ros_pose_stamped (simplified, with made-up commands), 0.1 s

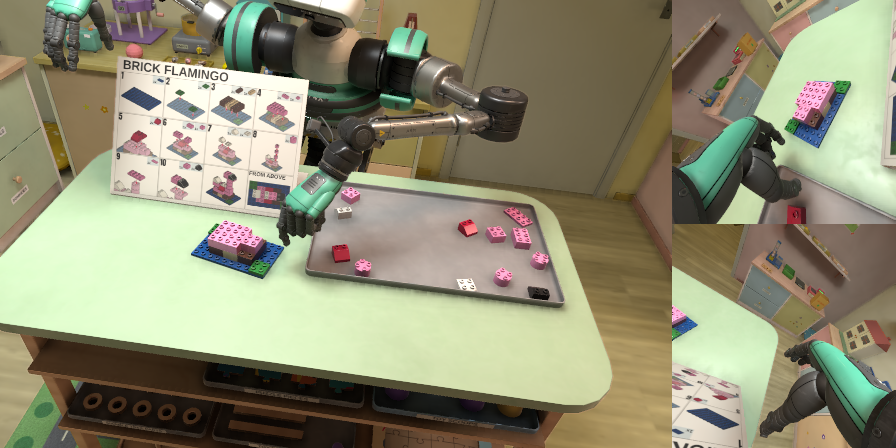R 497 -359 1106, 0 0 -100, 100 0 0, 96, tips 15 -12 123, 21 106 124, 4 106 125, -13 107 122, -28 104 102. L 584 120 867, 0 1 -100, -83 56 0, 38, tips 15 -10 124, 15 -83 125, 6 -43 74, -10 -40 65, -21 -39 59. Base. Camera 1286 357 1499, -75 -18 -63, -29 95 7
right_pose: {position: {x: 0.4970, y: -0.3593, z: 1.1057}, orientation: {x: 0.707, y: 0.707, z: 0.000, w: 0.001}}
right_gripper: {position: 0.0960}
right_thumb: {thumb_x: 0.0150, thumb_y: -0.0120, thumb_z: 0.1231}
right_index: {index_x: 0.0211, index_y: 0.1056, index_z: 0.1242}
right_middle: {middle_x: 0.0040, middle_y: 0.1063, middle_z: 0.1253}
right_ring: {ring_x: -0.0125, ring_y: 0.1067, ring_z: 0.1216}
right_little: {little_x: -0.0281, little_y: 0.1044, little_z: 0.1022}
left_pose: {position: {x: 0.5843, y: 0.1195, z: 0.8673}, orientation: {x: -0.469, y: 0.883, z: 0.004, w: 0.004}}
left_gripper: {position: 0.0380}
left_thumb: {thumb_x: 0.0148, thumb_y: -0.0099, thumb_z: 0.1239}
left_index: {index_x: 0.0147, index_y: -0.0828, index_z: 0.1254}
left_middle: {middle_x: 0.0062, middle_y: -0.0431, middle_z: 0.0735}
left_ring: {ring_x: -0.0099, ring_y: -0.0402, ring_z: 0.0653}
left_little: {little_x: -0.0213, little_y: -0.0391, little_z: 0.0589}
base: {forward: 0.0000, left: 0.0000, turn_left: 0.000}

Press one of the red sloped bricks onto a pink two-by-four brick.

right_pose: {position: {x: 0.4969, y: -0.3597, z: 1.1059}, orientation: {x: 0.707, y: 0.707, z: -0.001, w: 0.000}}
right_thumb: {thumb_x: 0.0149, thumb_y: -0.0120, thumb_z: 0.1231}
left_pose: {position: {x: 0.5671, y: 0.1653, z: 0.8582}, orientation: {x: -0.343, y: 0.939, z: 0.003, w: -0.002}}
left_gripper: {position: 0.0381}
left_thumb: {thumb_x: 0.0148, thumb_y: -0.0100, thumb_z: 0.1239}
left_index: {index_x: 0.0147, index_y: -0.0834, index_z: 0.1253}
left_middle: {middle_x: 0.0061, middle_y: -0.0431, middle_z: 0.0736}
left_ring: {ring_x: -0.0099, ring_y: -0.0405, ring_z: 0.0655}
left_little: {little_x: -0.0209, little_y: -0.0390, little_z: 0.0596}
base: {forward: 0.0002, left: -0.0001, turn_left: 0.000}
